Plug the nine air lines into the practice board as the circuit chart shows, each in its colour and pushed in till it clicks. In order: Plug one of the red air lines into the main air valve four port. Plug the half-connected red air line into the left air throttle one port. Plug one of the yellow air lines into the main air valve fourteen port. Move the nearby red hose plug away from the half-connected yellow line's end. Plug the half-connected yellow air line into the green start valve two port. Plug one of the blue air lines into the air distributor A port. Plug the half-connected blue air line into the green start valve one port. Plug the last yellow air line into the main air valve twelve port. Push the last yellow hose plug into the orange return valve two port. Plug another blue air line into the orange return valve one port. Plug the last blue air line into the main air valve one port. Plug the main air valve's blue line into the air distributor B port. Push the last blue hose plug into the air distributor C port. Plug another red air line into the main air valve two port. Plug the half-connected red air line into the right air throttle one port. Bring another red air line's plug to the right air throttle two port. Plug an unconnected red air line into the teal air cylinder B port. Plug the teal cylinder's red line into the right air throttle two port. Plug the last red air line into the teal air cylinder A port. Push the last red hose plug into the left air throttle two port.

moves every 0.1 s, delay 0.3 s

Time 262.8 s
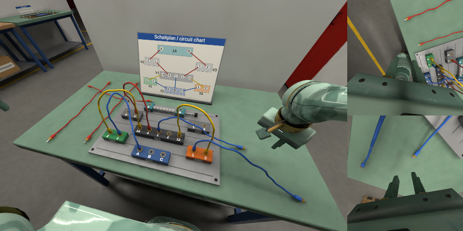C547 R581597310521597512448501586034e624523261 L383558306499600500572500569034e364521238 E512547

R493505506501518495500
R492505507502518495500
R492506507501517495500
R493507506500517495500
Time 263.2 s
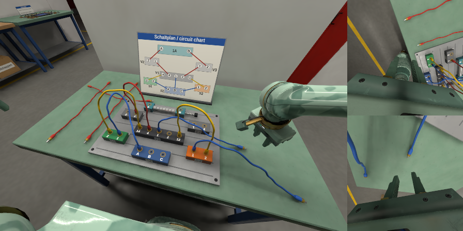C547 R577599313531595508473500596034e615520271 L383558305499600500572500569034e364521238 E512547

R493509506500517495500
R493517506500516495500
R493525505500514495500
R496527503500509497500
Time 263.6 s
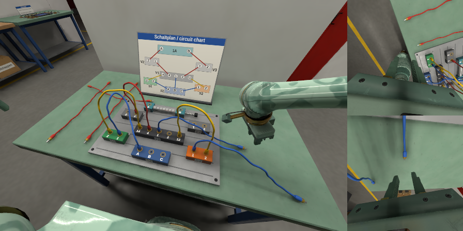C547 R574603316540592499500501600034e604519280 L383558305499600500572500569034e364521238 E512547

R499523501
R500514499
R500504499
hold
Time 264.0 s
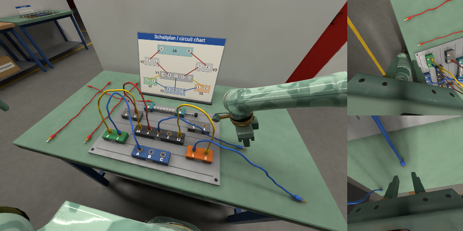C547 R571613318545589491518501598034e597526286 L383558305499600500572500569034e365521238 E512547

hold
hold
R500502500
R499504500501499501500
